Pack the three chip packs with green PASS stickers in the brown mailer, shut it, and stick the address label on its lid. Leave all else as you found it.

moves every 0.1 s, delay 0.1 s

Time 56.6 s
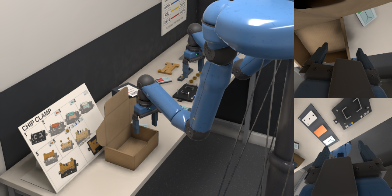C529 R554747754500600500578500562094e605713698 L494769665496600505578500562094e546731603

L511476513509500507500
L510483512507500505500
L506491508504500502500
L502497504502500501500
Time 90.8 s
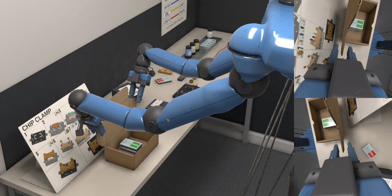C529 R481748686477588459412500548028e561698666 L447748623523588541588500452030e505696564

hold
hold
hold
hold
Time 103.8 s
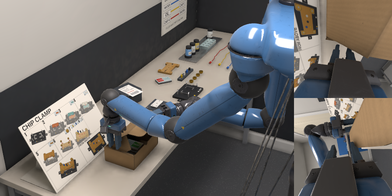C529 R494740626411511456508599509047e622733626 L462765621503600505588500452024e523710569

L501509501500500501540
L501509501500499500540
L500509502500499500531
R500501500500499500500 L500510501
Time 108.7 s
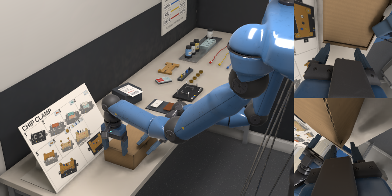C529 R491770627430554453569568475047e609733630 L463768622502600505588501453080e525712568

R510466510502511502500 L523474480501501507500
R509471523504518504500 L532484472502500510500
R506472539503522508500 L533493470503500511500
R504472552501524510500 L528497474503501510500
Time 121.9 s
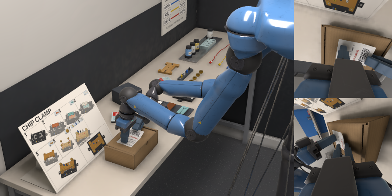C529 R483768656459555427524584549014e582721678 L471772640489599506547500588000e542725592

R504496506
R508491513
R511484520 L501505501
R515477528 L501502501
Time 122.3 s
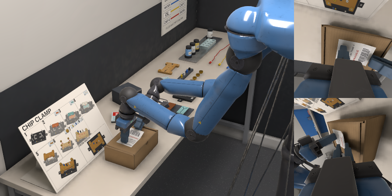C529 R486765660459555427524584549014e586723679 L471772640489599506547500588000e543725592

R518472533 L501498502500500499500
R519471533 L504494506
R517473529 L508490513
R513481520 L510494517
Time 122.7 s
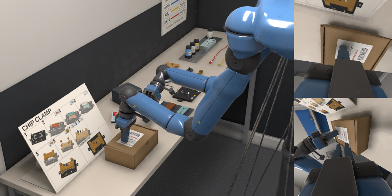C529 R492755673459555427524584549014e589724682 L471771641490599506547500588000e542725593

R507490510 L510503517
L507509512
R499499500 L503509506
hold
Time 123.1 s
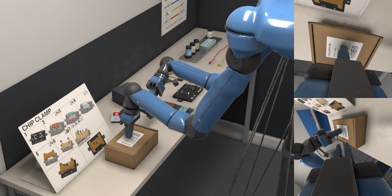C529 R496750679459555427524584549014e590724684 L475772649490599506547500588000e543724596

L501501500
L502497503
L504492506
L507491512
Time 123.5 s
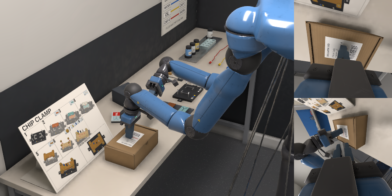C529 R495750678459555427524584549014e590724684 L476771649490599506547500588000e543724596

L510497518
L510504517
L506509512
L503509506
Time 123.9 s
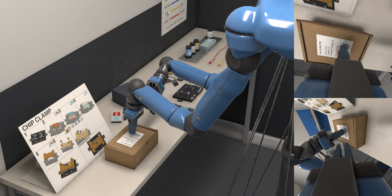C529 R495750678459555427524584549014e590724684 L480771656490599506547500588000e544723599

L501505502
hold
hold
hold
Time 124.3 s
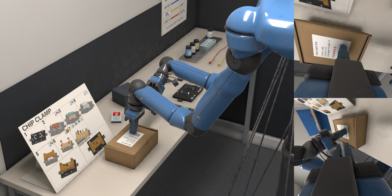C529 R495749678459555427524584549014e590724684 L480772657489599506547500588000e544723599

R504498501500500500540 L501498499500500500540
R508496501500500500540 L502491497501500501540
R514492502500500500540 L504479489504500504540
R520488502500500500540 L507471479507500507540
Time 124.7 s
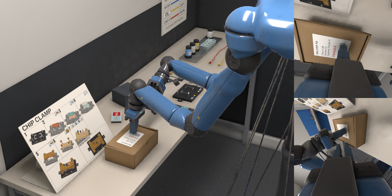C529 R498749679459555427524584549015e593725684 L480769656488599507547499588013e546725597

R523487501500499500540 L512468468510500511540
R523487500500499500540 L515468461513500513540
R519489501500500500529 L515469459514500514531
R513493501 L514471463513500514500
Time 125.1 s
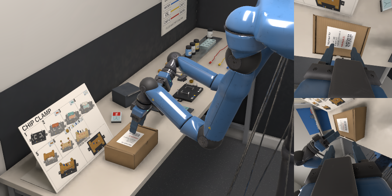C529 R506744680459555427524584550065e597727683 L485757645474594520547494588063e557731585

R507497501 L511478472509500511500
R502499501 L506486481506500507500
L502493491
hold
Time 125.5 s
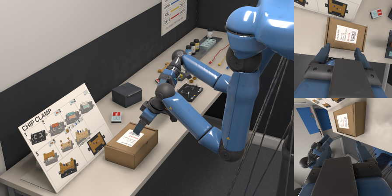C529 R510742680459555427524584550080e600728682 L490747631459584534549489586080e573733571

hold
hold
hold
hold
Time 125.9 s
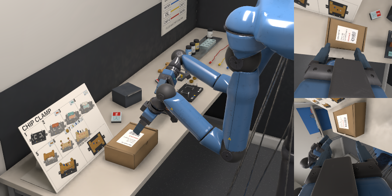C529 R510742680459555427524584549080e600728682 L490747631459585534549489586080e573733571

R501499499
L500500499
R500500499
hold
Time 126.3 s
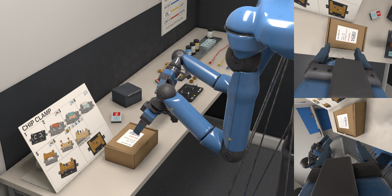C529 R510741680459555427524584550080e600728682 L490747631459585534549489587080e573733571

hold
hold
hold
hold
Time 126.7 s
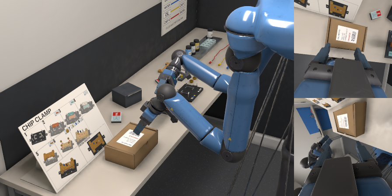C529 R510742680459555427524584550080e600728682 L490747631459585534549489587080e573733571

hold
hold
hold
hold
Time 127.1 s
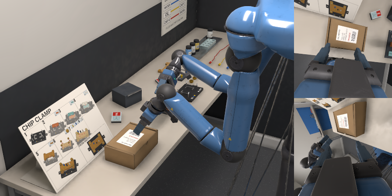C529 R510742680459555427524584550080e600728682 L490747631459585534549489587080e573733571

done
